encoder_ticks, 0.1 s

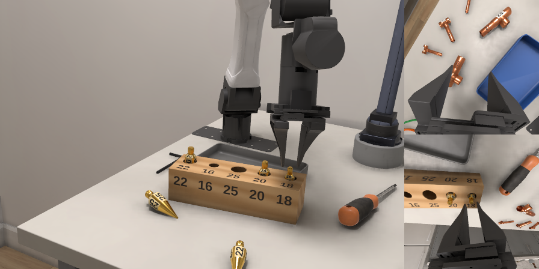R joints 41 11 98 56 94 14, 319 -72 892, 23 12 -96, -45 89 0, 22. L joints -32 -8 123 53 63 85, 347 343 913, 39 -29 -88, -86 -45 -23, 75. Camera 1090 208 1227, -81 -47 -34, -51 86 3
2519,2179,3160,2685,3113,2209,22,1684,1954,3452,2657,2770,3014,75

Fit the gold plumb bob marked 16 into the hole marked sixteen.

2519,2188,3176,2660,3110,2208,17,1684,1954,3452,2657,2770,3014,75
